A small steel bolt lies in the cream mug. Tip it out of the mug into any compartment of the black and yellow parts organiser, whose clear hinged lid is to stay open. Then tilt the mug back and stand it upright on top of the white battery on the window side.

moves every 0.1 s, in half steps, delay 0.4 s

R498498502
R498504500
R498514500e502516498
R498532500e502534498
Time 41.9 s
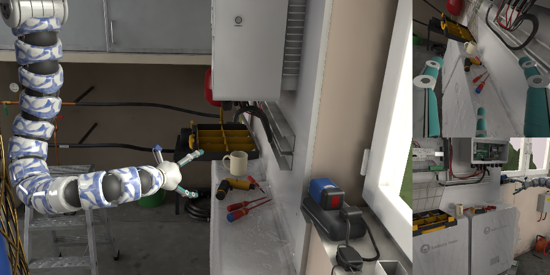C521 R485635530551526582585498448142t500418647i571541647m429541647e386635487

R498548502e502550500
R500562502e500558502
R498564502e500560502
R498564500e500560500
R498560500e500558500
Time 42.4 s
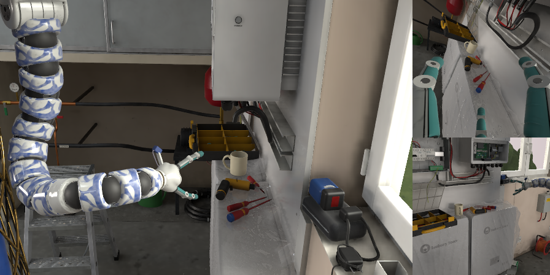C521 R485637529551526582585498448142t500418647i571541647m429541647e386637487

R498554500e502556500
R498552502e502554498
R498552502e502554498
R498550502e502554498
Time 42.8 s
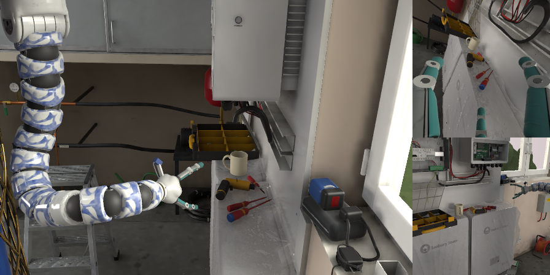C521 R485647529551526582585498447142t500418647i571541647m429541647e386647487

R498542502e503552495
R498528500e503536495
hold
hold
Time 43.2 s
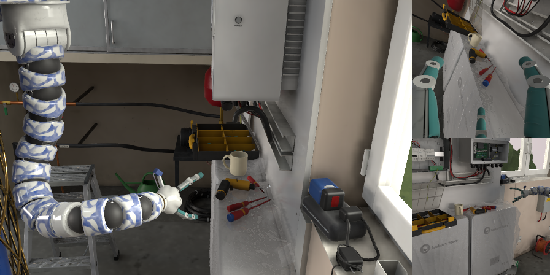C521 R485657529551526582585498447142t500418647i571541647m429541647e386656487

R498500502
hold
hold
hold
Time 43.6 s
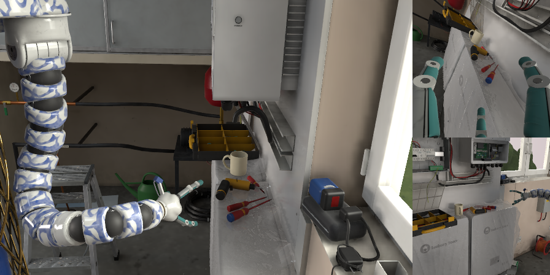C521 R485662529551526582585498447142t500418647i571541647m429541647e386662487

R525500531496504503500t500508500i493496500m507496500
R549500560495508505500t500512500i490494500m510494500
R567500586491512507500t500511500i490495500m510495500e545496532
R572500595491514507500t500505501i498499501m502499501
R573498603491516507500t500511502i484491502m516491502e555502557
R576498610491518507500t500499499i498498499m502498499e563510590
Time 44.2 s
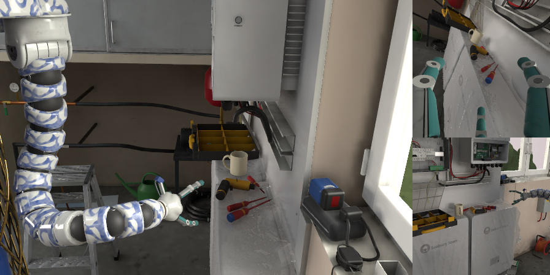C521 R488663533552527581584498446133t500426647i564537647m436537647e388662487

R573498617489520508500t500498498i500500498m500500498e566516626
R569496617489520508500t500499499i499499499m501499499e565514648
R562498612489520508500t500501499i503502499m497502499e559506657
R556500607491520509500t500501500e548498657
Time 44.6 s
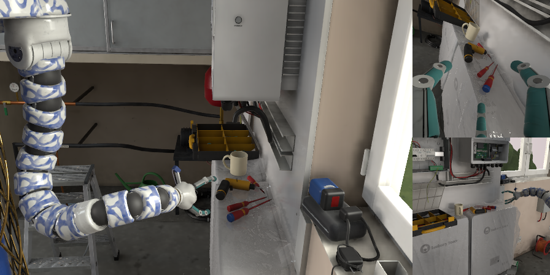C521 R499663546556534576581499441111t500435648i554532649m446532649e395661492

R551502604491518509500e540490654
R545500603493518509500e533482651
R541500603491518507500e525474648
R537500604491518507500e519468649
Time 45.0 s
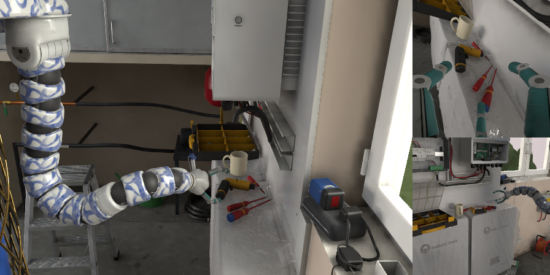C521 R511663565562541567574498433114t500433647i556532647m444532647e406663513

R533498606491518507500e512460654
R532498611491520507500e508452654
R527500619489520510500e504454643
R522504628489522510500e504458631
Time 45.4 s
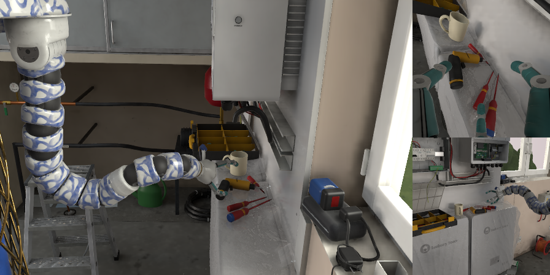C521 R520664583566548558566498425119t500433647i558534646m442534646e413660544

R518504639487522510500
R512498644487524508500
R505498647487524508500
R497498652487524508500
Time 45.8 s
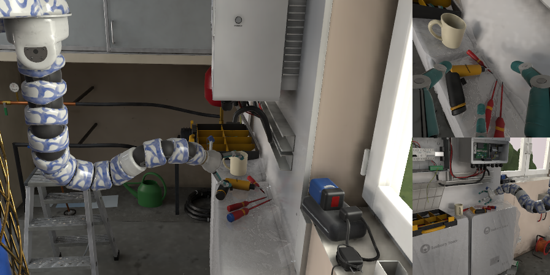C521 R525664599569553549559497419119t500433647i558534646m442534646e415654562

R492498643489524508500
R486494631491522505500
R484494599492516503500
R487494562
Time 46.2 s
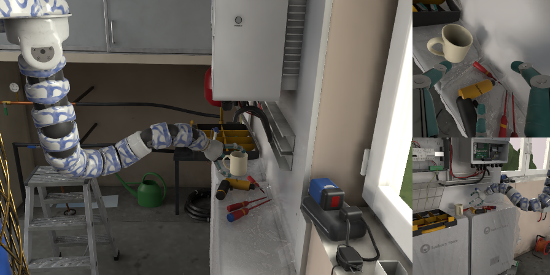C521 R528665621572560536548494413119t500433647i558534646m442534646e416647583

R492496527498504500500
R493500509
hold
hold
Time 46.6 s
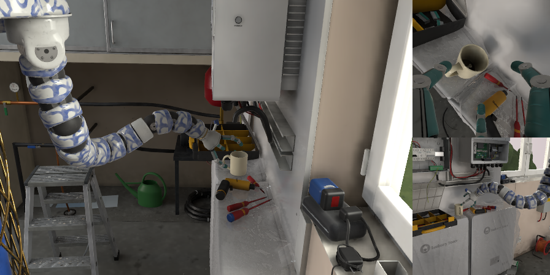C521 R527665642574564523537490408119t500433647i558534646m442534646e416639602

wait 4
R494498501
hold
hold
hold
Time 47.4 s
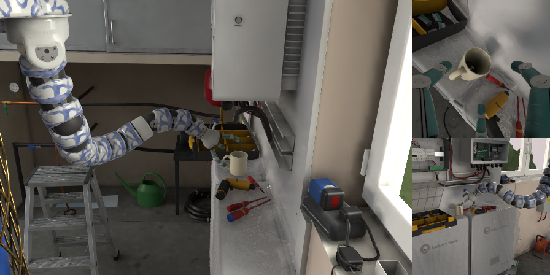C521 R527665643574564522537490408119t500433647i558534646m442534646e415639603

hold
R513520508500506502500
R529540516500510502500
R544560522500512502500
R549562521502512500500
R547558518
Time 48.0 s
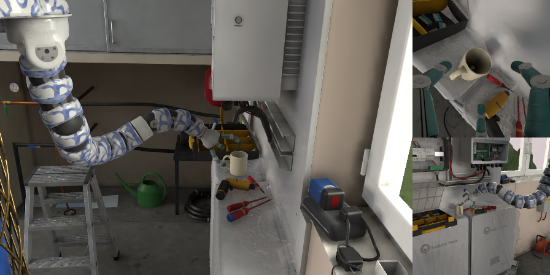C521 R526665643574564523537490408119t500433647i558534646m442534646e415639603

R540552513502506500500
R531544508
R527532506
R517518504
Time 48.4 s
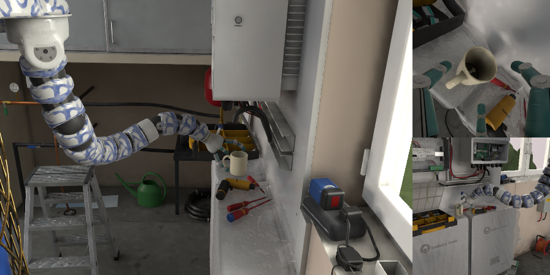C521 R532673646574565518531490405119t500433647i558534646m442534646e422641604

R508506503
hold
hold
hold
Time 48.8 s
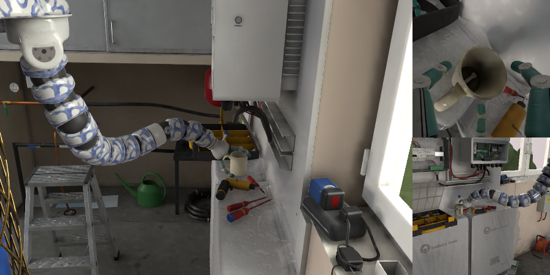C521 R539682647574565515528490405119t500433647i558534646m442534646e429644603

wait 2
Rt500506500i495497500m505497500
hold
Ri495497500m505497500
Ri495497500m505497500
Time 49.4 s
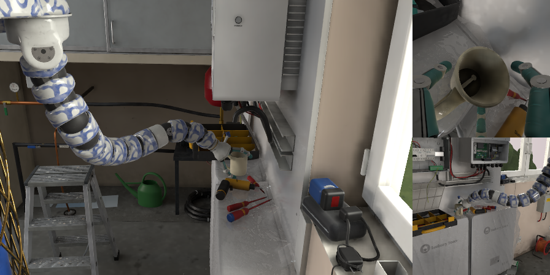C521 R540683648575565516528491405119t500433647i558534646m442534646e430644603

Ri495497500m505497500
Rt500501500i495497500m505497500
Rt500503500i495497500m505497500
Rt500504500i495497500m505497500
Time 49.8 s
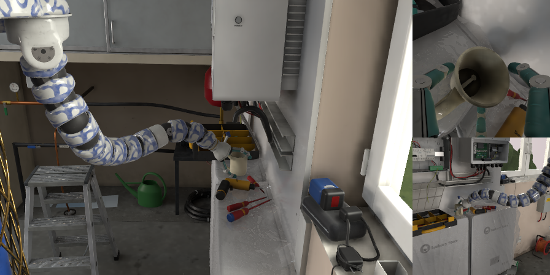C521 R540683648574565516528491405107t500438647i553531646m447531646e430644603

Rt500505500i495497500m505497500
Rt500499500i495497500m505497500
Ri500500501m505497500
Rm505497500
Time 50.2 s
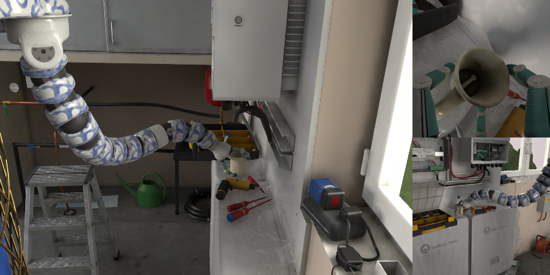C521 R540683648574565516529491405096t500440647i547527646m453527646e430644603

Ri501500500m504497500
Rm504498500
Rm504498500
Rm504498500
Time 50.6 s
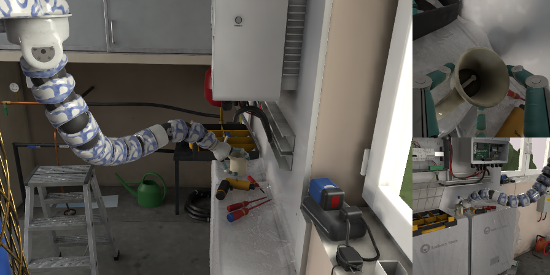C521 R540683648574565516528491405091t500439647i545526647m458524646e430644603

Rm504498500
Rm504498500
Rt500506500i497498500m502499500
R498496500t500511500i491495499m508495498
Rt500516499i485491498m514492496
Rt500516499i484490497m516490495
Ri487490498
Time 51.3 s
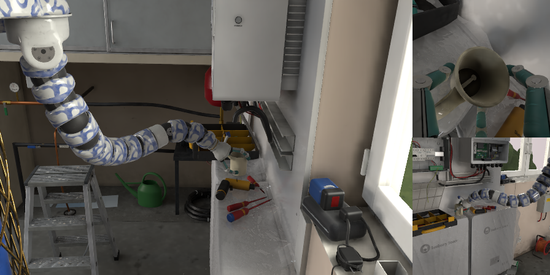C521 R540683648574565516528491405086t500440647i545526647m465521647e430644603

Rt500515500i491492499m513488496
Rm512488496
hold
R498486500
R496464501i492491499m512487496
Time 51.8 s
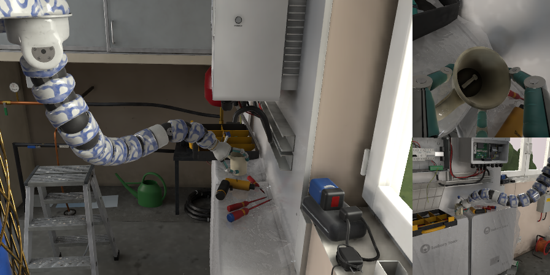C521 R540683648574565516529491405079t500443646i539525646m468521646e430644603

R495436507496496499500
R490412518491490495500
R486402532485482492500m511486496
R479412549478474489500
R474430560474468488500
R473450566472466486500
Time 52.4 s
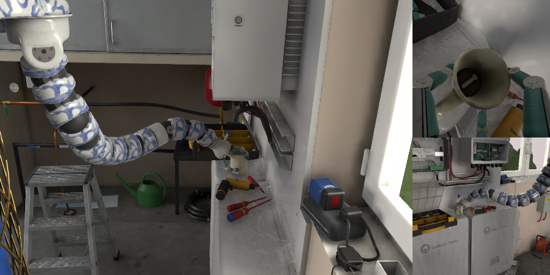C521 R540679648574565516529491405078t500442647i539524646m468521646e430642603

R473464568472464486500
R474474570472464486500i494492499m511486496
R472480573471464484500
R472486575471466484500
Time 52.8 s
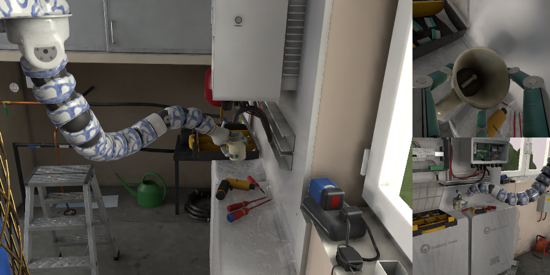C521 R537664656575563520542477412078t500442647i538524646m468520646e428636609

R470490577471466484500
R469492579471466484500i495492499
R467494579471466484500
R467494581471466482500
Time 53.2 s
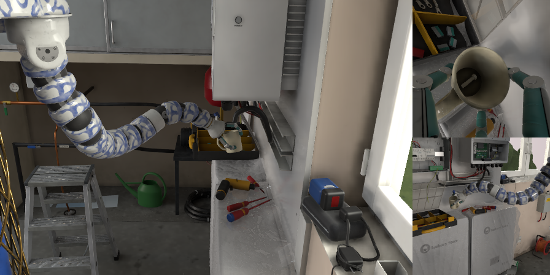C521 R534660666576561524554462425078t500442647i538524646m467520646e427635612

R467496581473466482500
R467498581473466484500t499517499i496492499m510486496
R475496564480472487500
R484492541
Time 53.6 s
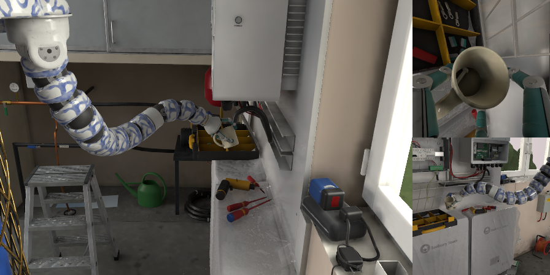C521 R530659679577558528562445444078t500441647i538523646m468519646e426634617

R490494518495492497500
Rt499517499i497494499
hold
hold
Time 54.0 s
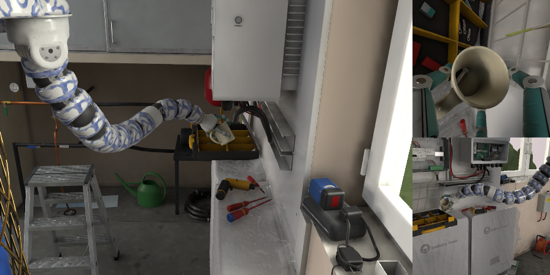C521 R525660692576555534564432466079t500441646i539523646m468519646e426633621

R498494516491490493500
R499488533482480486500
R499486547473472482500
R497486551471468480500
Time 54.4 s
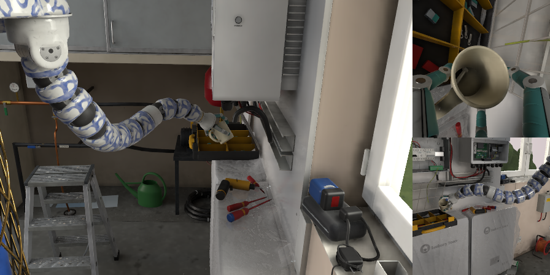C521 R524659695576555535565430469079t500440646i539523646m468519646e426633622

R495486551471466478500
R493486551471466478500
R491492550470466476500t499517500i497493500
R490498546468466476500
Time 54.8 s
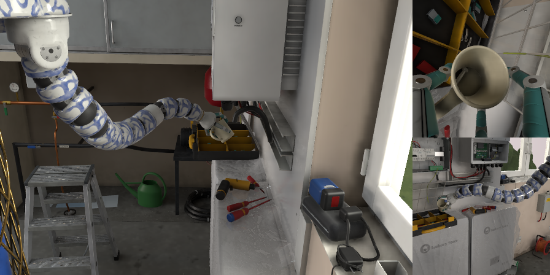C521 R525658700576553537562423484079t500440646i539522646m468519646e427632623

R490500542470466476500e513488506
R491502540470466476500e515490504
R491506538472466474500e516490500
R493512533470466474500e518496499
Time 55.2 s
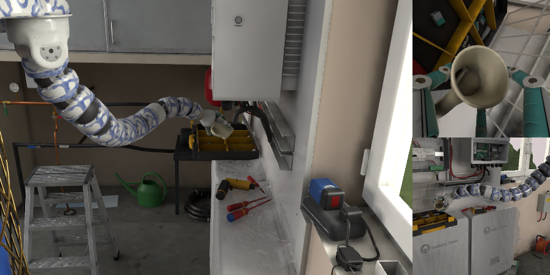C521 R524658708575550543552415508079t500440646i540522647m468519646e430630626

R496510529472468472500e518498497
R496510527472468472500
R497512523471468470500
R499510522471468470500
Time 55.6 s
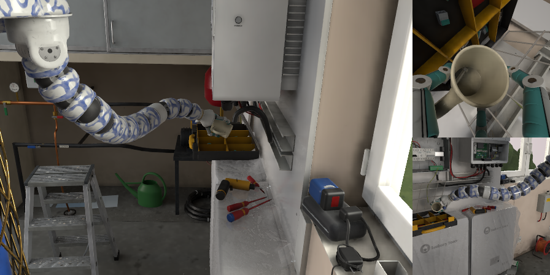C521 R523659715574548548536412532079t500440646i540522647m469518646e432628627

R503506520473468469500
R506504515473470469500
R506502513475470469500
R506498513476474471500
